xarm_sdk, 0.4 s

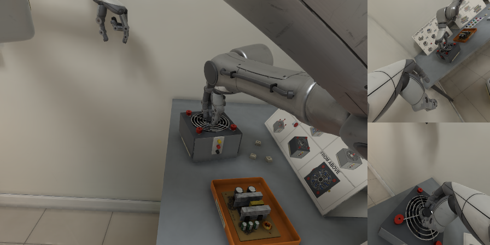R 536 -139 104, 2 4 -100, 54 84 4, 26, tips 15 29 133, 23 71 135, 6 70 135, -11 47 60. L 497 255 272, 0 0 -100, -56 83 0, 31, tips 13 -18 134, 16 -84 136, 7 -47 80, -11 -43 71. Base. Camera -1 -447 438, 69 52 -50, 63 -77 7
right.set_servo_cartesian([536.3, -138.8, 104.1, 177.5, -0.2, 147.1])
right.set_gripper_position(210)
right.move_thumb(15.1, 28.8, 133.3)
right.move_index(23.4, 71.4, 135.4)
right.move_middle(6.1, 69.8, 134.8)
right.move_ring(-10.7, 46.8, 60.3)
left.set_servo_cartesian([497.1, 255.2, 272.1, -179.9, -0.1, -145.9])
left.set_gripper_position(258)
left.move_thumb(13.2, -17.8, 134.4)
left.move_index(16.3, -84.1, 135.8)
left.move_middle(6.9, -46.8, 79.9)
left.move_ring(-10.8, -43.5, 71.4)
base.move(0.0, 0.0, 0.0)

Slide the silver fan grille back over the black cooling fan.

right.set_servo_cartesian([535.9, -138.5, 105.4, 177.5, -0.2, 147.1])
right.set_gripper_position(0)
right.move_thumb(17.2, 50.9, 127.9)
right.move_index(23.9, 59.5, 132.2)
right.move_middle(5.8, 58.7, 131.2)
right.move_ring(-10.6, 43.9, 65.3)
left.set_servo_cartesian([497.1, 255.1, 272.0, -179.9, -0.1, -145.9])
left.set_gripper_position(257)
left.move_thumb(13.1, -17.8, 134.5)
left.move_index(16.3, -84.0, 135.8)
left.move_middle(6.9, -47.0, 80.0)
left.move_ring(-10.8, -43.5, 71.6)
